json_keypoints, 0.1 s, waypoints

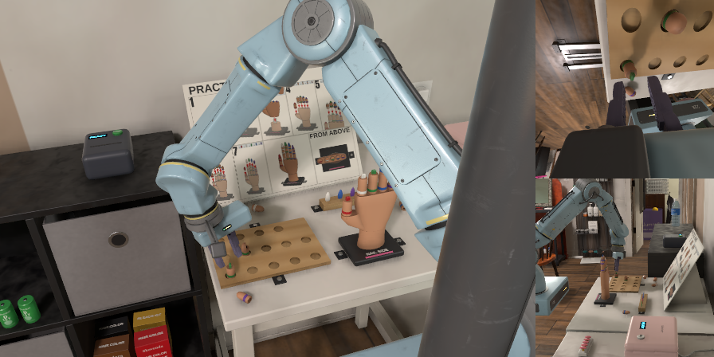R 424 276 55, -9 -22 -97, 28 -94 19, 27. Base. Camera -216 359 608, 83 -23 -51, -28 -96 -3
{"arm": {"points": [434.6, 302.8, 171.6, 417.2, 298.5, 50.7, 430.2, 254.4, 59.4]}, "base": [0.0, 0.0, 0.000]}

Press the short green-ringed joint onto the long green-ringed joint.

{"arm": {"points": [424.4, 276.8, 176.4, 421.8, 298.0, 56.0, 425.1, 251.3, 56.8]}, "base": [0.0, 0.5, 0.000]}
